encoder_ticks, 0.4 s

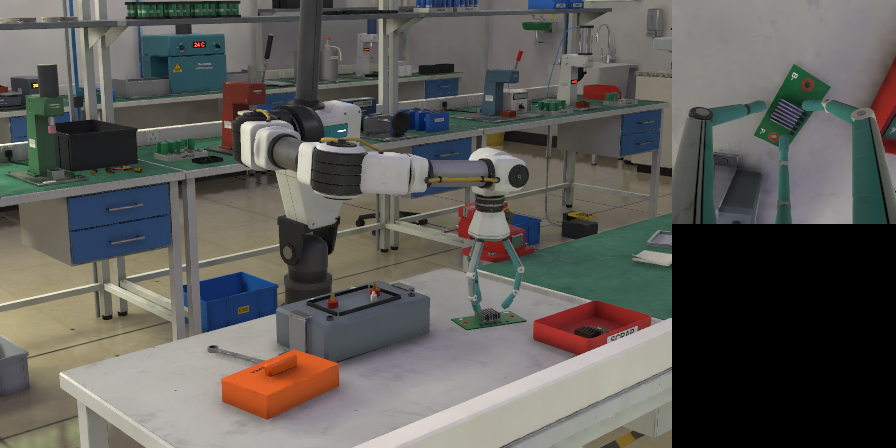R joints 95 23 -94 90 -91 85 -87, 528 10 38, 0 0 -100, 90 -44 0, 59, tips 0 -36 199, 32 18 199, -31 18 199. Torso joints 280. Base. Camera 1605 -1598 671, -67 71 -23, 73 68 -1
3125,2315,974,3072,1012,3020,1056,59,0,-36,199,32,18,199,-31,18,199,280,0,0,2048

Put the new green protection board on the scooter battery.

3106,2313,964,3067,994,3001,1054,60,0,-36,199,32,19,199,-32,18,199,280,0,0,2048
